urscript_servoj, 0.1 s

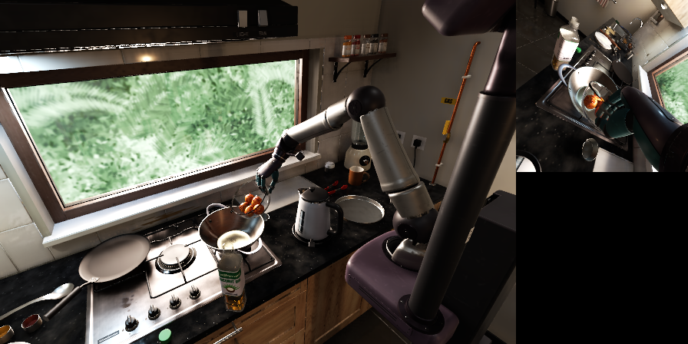R joints -5 35 -1 85 46 63 -106, 556 164 248, 1 4 -100, 5 100 4, 0, tips 15 41 123, 19 56 124, 4 51 125, -11 51 118, -28 57 109. Torso joints 786. Base. Camera -193 620 790, 78 -43 -46, -51 -86 -5
servoj([-0.0942, 0.6058, -0.0188, 1.4861, 0.7978, 1.0954, -1.8426])
rq_move(255)
set_thumb([0.015, 0.041, 0.123])
set_index([0.019, 0.056, 0.124])
set_middle([0.004, 0.051, 0.125])
set_ring([-0.011, 0.051, 0.118])
set_little([-0.028, 0.057, 0.109])
set_torso([0.786])
set_base([0.000, 0.000, 0.0000])

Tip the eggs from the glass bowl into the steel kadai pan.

servoj([-0.2309, 0.6704, -0.0644, 1.3103, 0.6120, 1.1542, -1.7019])
set_thumb([0.011, 0.076, 0.102])
set_index([0.020, 0.033, 0.113])
set_middle([0.004, 0.044, 0.121])
set_ring([-0.010, 0.043, 0.114])
set_little([-0.028, 0.055, 0.108])
